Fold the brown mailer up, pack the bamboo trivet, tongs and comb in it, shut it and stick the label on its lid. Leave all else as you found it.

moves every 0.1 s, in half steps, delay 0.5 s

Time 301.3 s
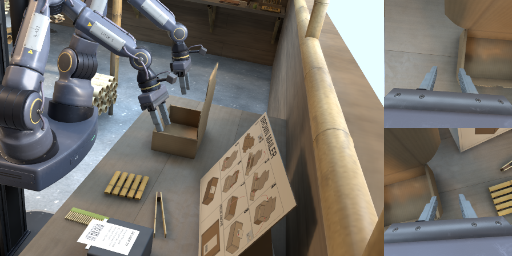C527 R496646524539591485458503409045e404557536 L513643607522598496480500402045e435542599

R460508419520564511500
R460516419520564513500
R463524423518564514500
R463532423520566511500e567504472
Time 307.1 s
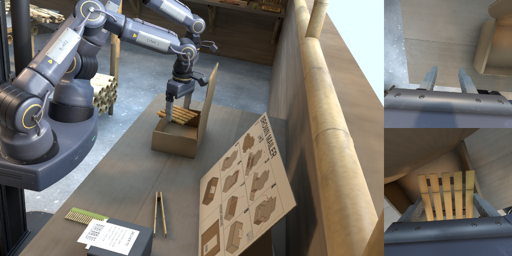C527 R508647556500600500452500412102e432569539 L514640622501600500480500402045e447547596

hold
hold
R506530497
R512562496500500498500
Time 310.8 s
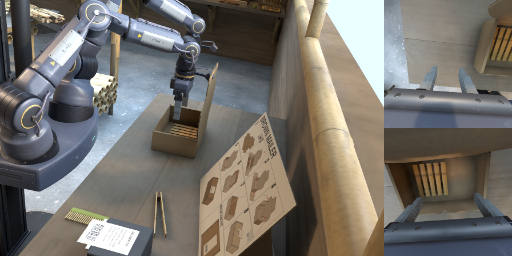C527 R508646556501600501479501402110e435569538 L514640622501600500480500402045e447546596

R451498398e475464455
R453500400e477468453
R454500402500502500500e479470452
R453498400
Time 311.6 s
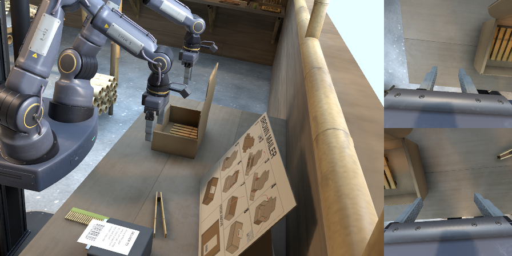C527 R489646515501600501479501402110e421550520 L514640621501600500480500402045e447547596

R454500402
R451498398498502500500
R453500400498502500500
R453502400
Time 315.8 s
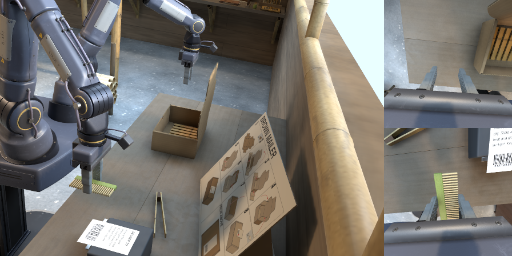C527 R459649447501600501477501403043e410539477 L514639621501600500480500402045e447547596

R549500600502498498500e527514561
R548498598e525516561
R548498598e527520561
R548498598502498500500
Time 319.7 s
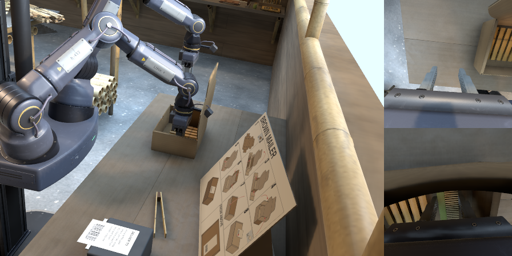C527 R512674548500600501480501402043e444577538 L514640622501600500480500402045e447546596

R498428498
R494404499
R488398488e469458482
R483406464
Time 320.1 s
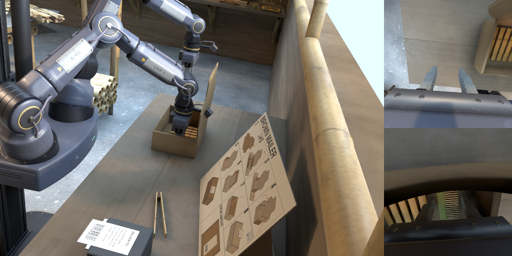C527 R512674548500600501480501402055e444577538 L514640622501600500480500402045e447546596

R476428435
R473462411
R471486397
R470496391e486466460
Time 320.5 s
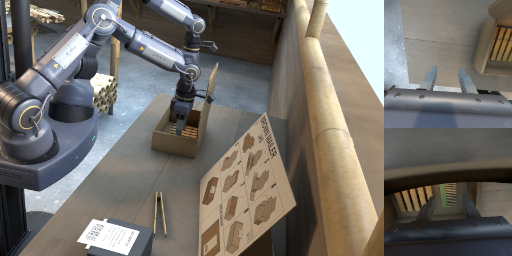C527 R511658548500600501480501402055e440571535 L514640622501600500480500402045e447546596

R472498393
R472500393
R474502393498508500500
R481500398498522500500
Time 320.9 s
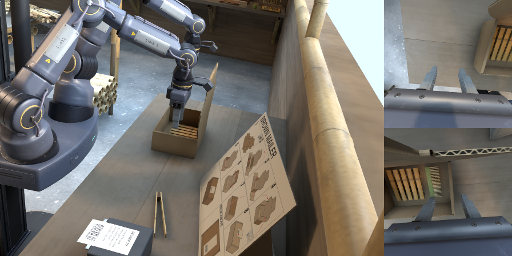C527 R507646537500600501480501402055e434560528 L514640622501600500480500402045e447546596

R488500403500540500500e507494479
R493500408500556500500
R498500413498564500500
R502498415498568500500
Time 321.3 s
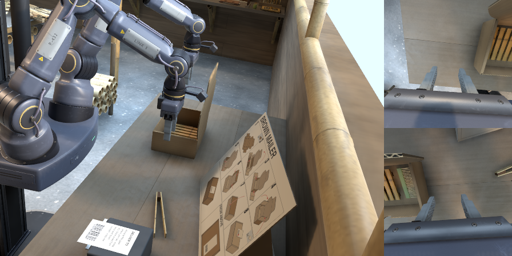C527 R501646512500600501480501402055e431553518 L514640622501600500480500402045e447547596

R503500411500570500500
R502502413500568500500
R502508415500568500500e541522492
R504514415500568500500
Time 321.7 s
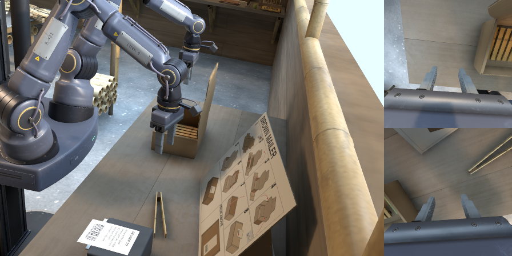C527 R499646492500600501450501413055e432551513 L514640622501600500480500402045e447547596

R504522415500562500500
R504532413500550498500
R502532429498532498500
R499518462498514500500
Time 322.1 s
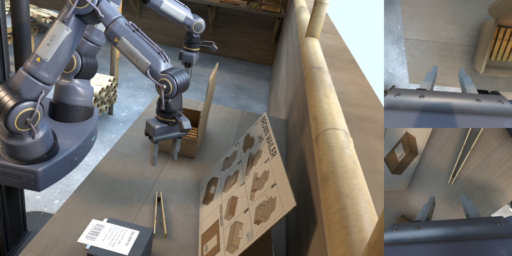C527 R500647474500600500414501448055e438553510 L514640621501600500480500402045e447547596

R499504490
hold
hold
R499538496500500500503
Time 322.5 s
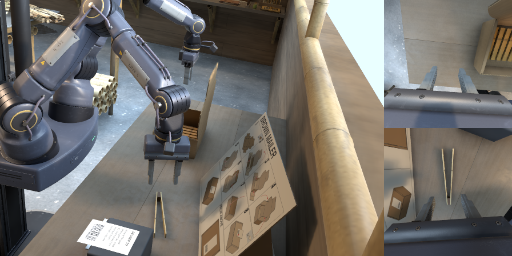C527 R501652456501600500401501486055e448558505 L514640621501600500480500402045e447547596

R499574492e537532493
R497582492500502500500e541536492
R497564496e529528494
R498544498e519520493
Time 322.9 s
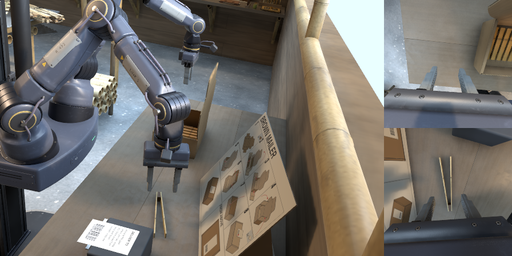C527 R501654453500600500401500490055e451560503 L514640621501600500480500402045e447546596

R498534500e515516494
R498520500e510510497
R498514500e508508499
Re506506499
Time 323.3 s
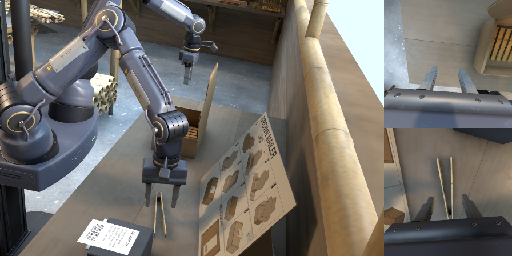C527 R501667452500600500400500491058e457565502 L514640621501600500480500402045e447546596

hold
R498498498
hold
hold
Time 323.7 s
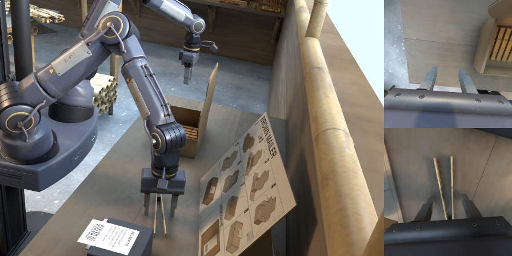C527 R501674452500600500400500491058e460568501 L514640621501600500480500402045e447546596

hold
R498498500500500500460
R498498500500500500460
R500500498500500500460
R500500498
R498500500502500500466
R498498500
R498498498500500498500
hold
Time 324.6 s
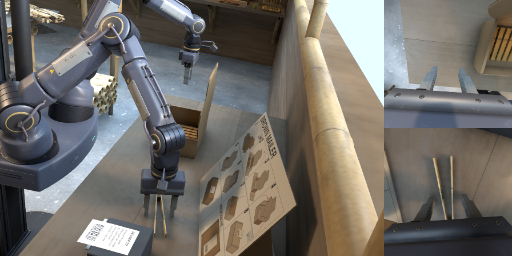C527 R501674452500600500400500491058e460569501 L514640621501600500480500402045e447546596

hold
R498500500500500500490
R498490500
R498470500
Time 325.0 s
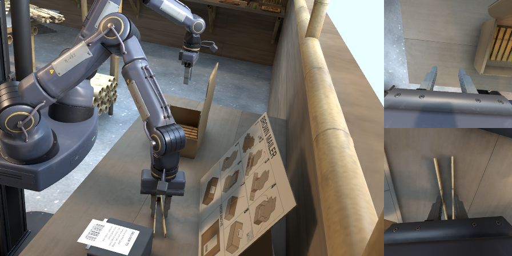C527 R501674452500600500400500491023e461569500 L514640621501600500480500402045e447546596

R498442500
R498416498e467470511
R499400508e460466518
R498402527e455468525
R493422551500502502500e453474537
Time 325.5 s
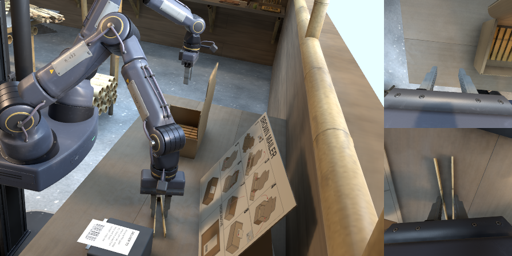C527 R501674452501600500400501491023e460568501 L514640621501600500480500402045e447546596

R491452578500506502500e455486553
R492476598500510500500e458496563
R493490604500512500500e461504566
R491498604500514500500e463508566
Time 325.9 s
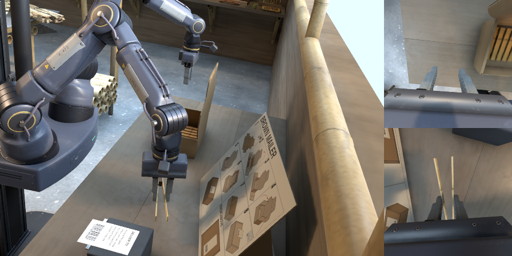C527 R501658453501600500400501491023e453562503 L514640621501600500480500402045e447546596

R491500604500514500500e463512564
R491498606502516500500e462514560
R493498604502516500500e463518554
R495498606502514500500e465520553
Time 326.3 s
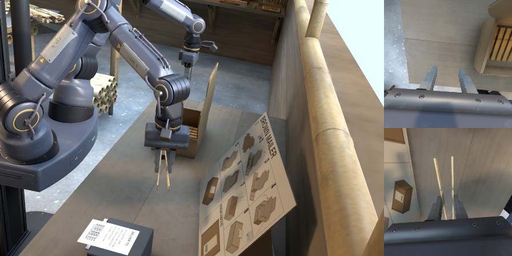C527 R500647465501600500400501493023e443558513 L514640621501600500480500402045e447547596

R499498603500514500500e469524549
R503498603500514500500e474526546
R509500606502514500500e482530541
R513500601502510500500e489530536
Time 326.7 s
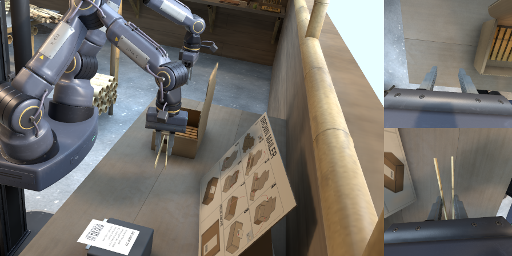C527 R499646490501600499400501505023e435560527 L514640622501600500480500402045e447546596

R517500603e496532531
R519498602e500530526
R519500602e505532523
R518502598e509534521
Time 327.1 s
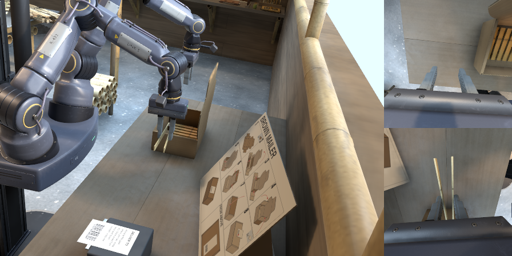C527 R499646512501600499401501516023e428565538 L514640622501600500480500402045e447547596

R518506600e515538520
R518512598
R518520598
R513520575
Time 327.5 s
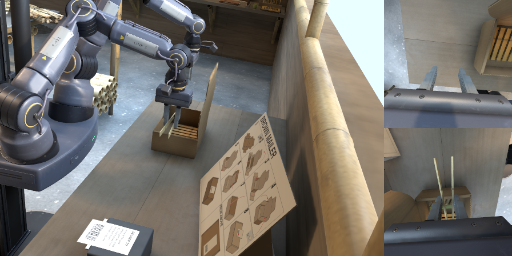C527 R503646534500600499402501520023e426571545 L514640622501600500480500402045e447547596

R505510538
hold
hold
hold
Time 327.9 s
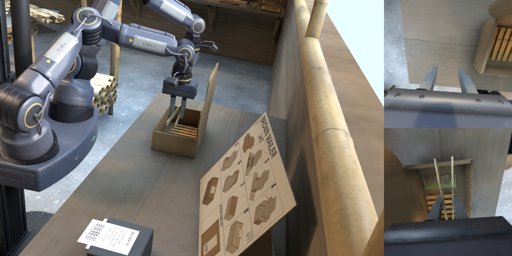C527 R507648555500600499402501520023e429579549 L514640622501600500480500402045e447547596

hold
R499498496
hold
hold
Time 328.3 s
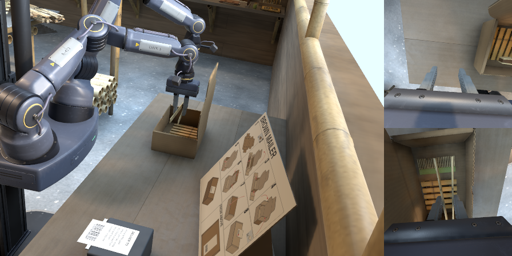C527 R509651566500600500402501520023e432583550 L514640622501600500480500402045e447547596

hold
R505530495
R511560494
R509572495e516540514
R504558499
R498548500
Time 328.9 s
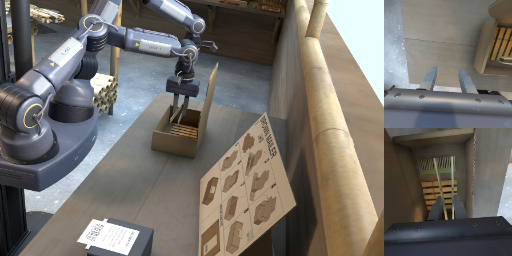C527 R509651565501600500402501520023e432583550 L514640622501600500480500402045e447547596

R498538498
R498528498
R498516498
R498506498
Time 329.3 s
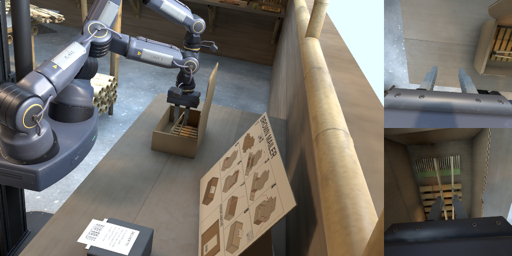C527 R511662565500600500402500520023e434588551 L514640622501600500480500402045e447547596

hold
hold
R498500498500500500516 L498498498500500500460
L498498498500500500460
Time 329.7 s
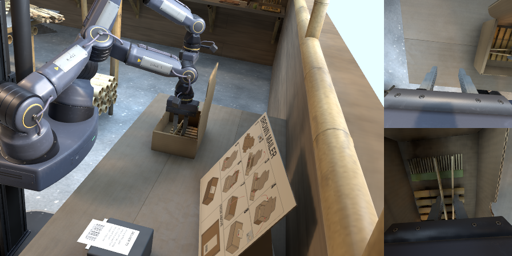C527 R511670565501600500402501520023e435592553 L514640622501600500480500402045e447546596

L498498498500500500460
hold
L498498498500500498467
hold
L498498498500500500500
hold
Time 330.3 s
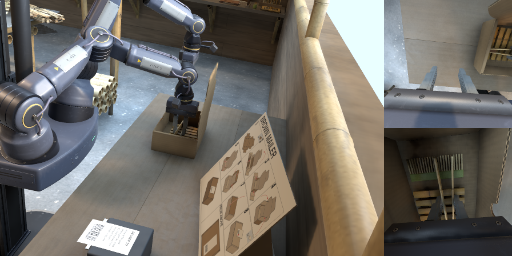C527 R511670565500600500402501520030e435592553 L514640622501600500480500402045e447546596

R498482498
R498454498
R496426501
R490410501e488466490
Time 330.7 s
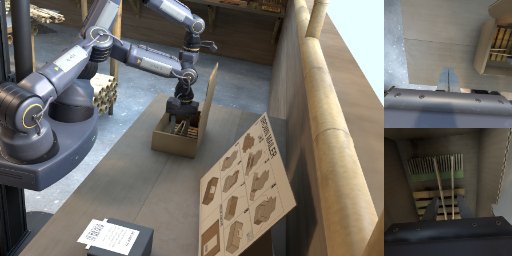C527 R511670565501600500402501520039e435592553 L514640622501600500480500402001e447546596

R484402488e480460489 L499476490
R477408467 L502440473
R474430443500490498500 L504412461
R474458429501470496500 L504406455
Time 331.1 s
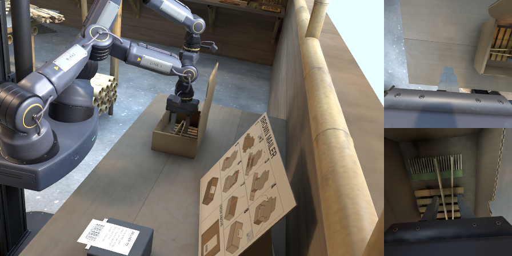C527 R511666565501600500402501520039e435590552 L514640622501600500480500402000e447546596

R476480421503452495500 L504408457
R478486416505442495500 L506408455
R478486416505438493500e478444461 L507408450
R478488420505436491500e482448456 L510414446
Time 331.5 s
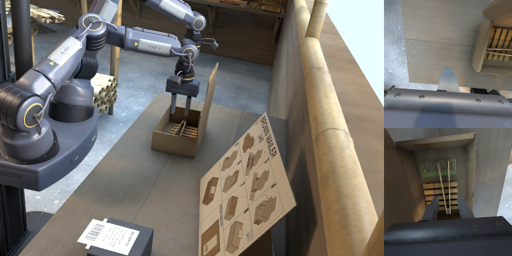C527 R508648562501600500402501520039e430581550 L514634619501600500480500402000e445545596

R478488420505436491500e488448447 L515426437
R480488420505438493500 L523440424
R484486417503436492500 L530456413
R495484420503436492500 L535476408
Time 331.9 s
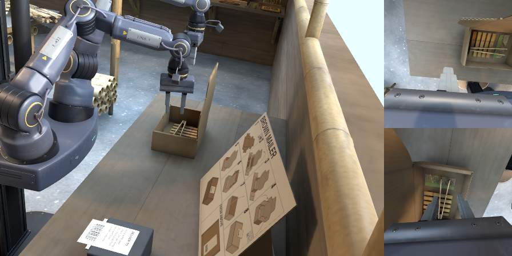C527 R504641547504600503401504490039e424569543 L516615610501600500480500402000e439543595

R514480429505434491500 L539492405
R541476446505436493500 L539502405
R561474463505438493500e564502450 L539508407500498500500e544524443
R572474478505438493500 L539510407e546530441
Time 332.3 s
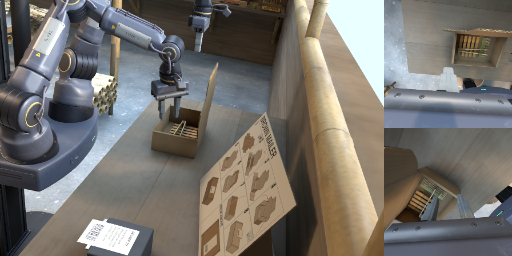C527 R499639530507599510415511448039e421557532 L519599598501600500480500402000e441543591

R559480488503450493500 L530508427
R529490494501476496500 L513504466
L501498494
hold
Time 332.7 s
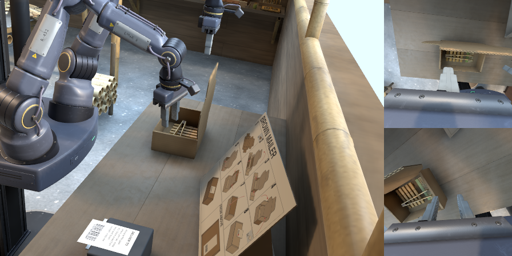C527 R503635516507598517449518416039e426550516 L528596578501600500480500402000e449546581

hold
R498500498500500500500
hold
hold
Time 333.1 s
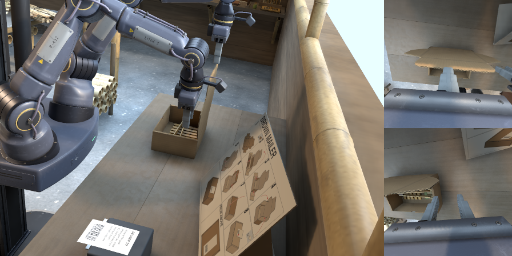C527 R515632512504598521480521404039e437552510 L534598564500600501481501402000e456551572

hold
R498498500500500500461 L494514501
L490528501
L492526501
L492518501
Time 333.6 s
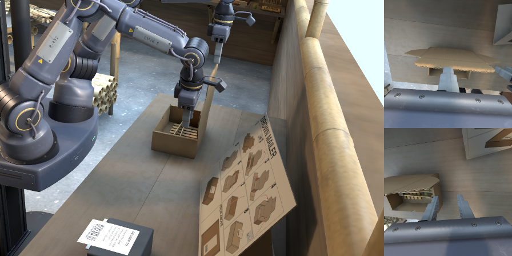C527 R514632512504598521480521404039e437552510 L534598564501600500481500402000e456551572

L480510503
L463514507
L451518509
L447524510
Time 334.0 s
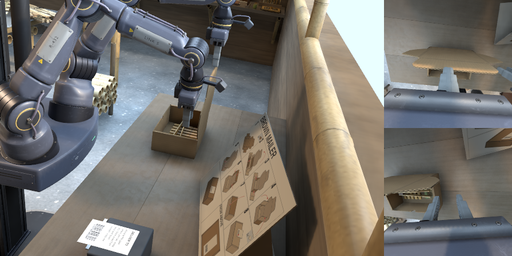C527 R514632513504598521480521404028e437552510 L533602564501600500481500402000e455550573

L449532509
L451540509
L457552508
L461556508
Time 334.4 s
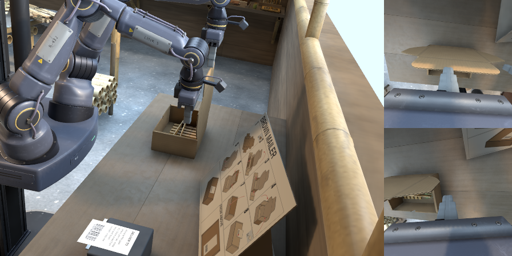C527 R514632512504598521480521404000e437552510 L529603565502600500481500402000e451548574

L469558507
L480558503
L492562501
L504562499
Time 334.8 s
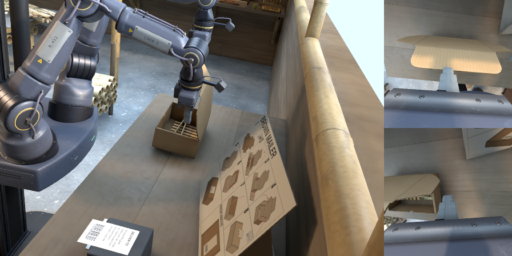C527 R514632513504598521480521404000e437553510 L518607567501600500481500402000e442543579

L516556496e529510474
L518538495e527510474
L494488501
L471434506
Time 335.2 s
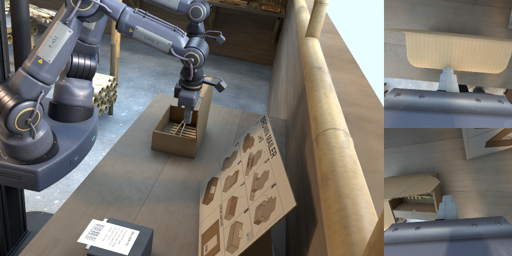C527 R514632513504598521480521404000e437553510 L513619568501600500481500402000e438542582

L478400503
L508398497
R500500498 L547426489
L572464484
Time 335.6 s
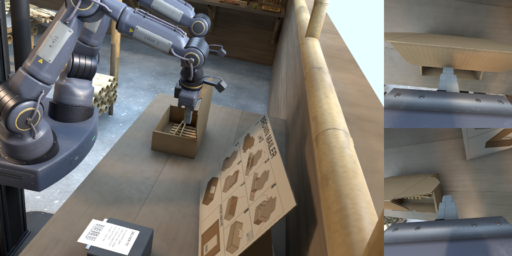C527 R514632513504598521480521404000e437552510 L516629568500600500481500402000e443543578

L584510482
L574542483
L545536491
L516514496
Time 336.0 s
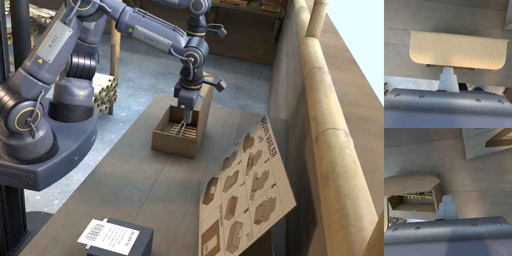C527 R514632513504598521480521404000e437552510 L515610568501600500481500402000e437541583

hold
hold
hold
hold
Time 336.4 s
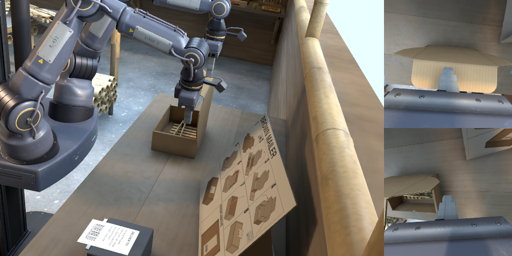C527 R514632512504598521480521404000e437552510 L531613565500600500481500402000e452548574

R498500500
hold
R498500500
R498500500
hold
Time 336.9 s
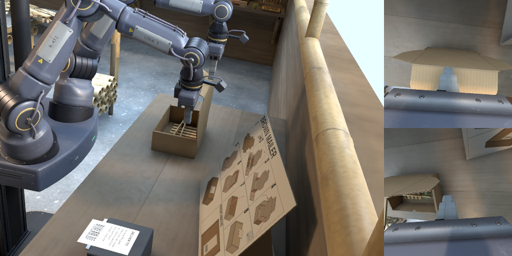C527 R514632512504598521480521404000e437552510 L532613565501600500481500402000e454549573

hold
L500516500
L502530500
L502530498
L496520499
L478514503e486492498
L463514507e470484504
L449516509
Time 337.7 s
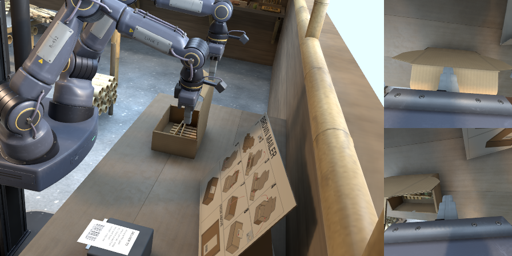C527 R514632513504598521480521404000e437552510 L532615565501600500481500402000e454549573

L441518511
L435524511
L433532512
L433540512
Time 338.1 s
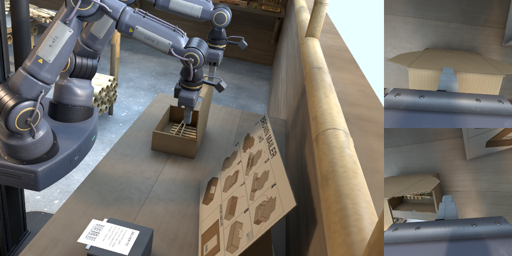C527 R514632513504598521480521404000e437552510 L531619565501600500481500402000e453549573

L443538510
L490502501
L544460496
L569444514
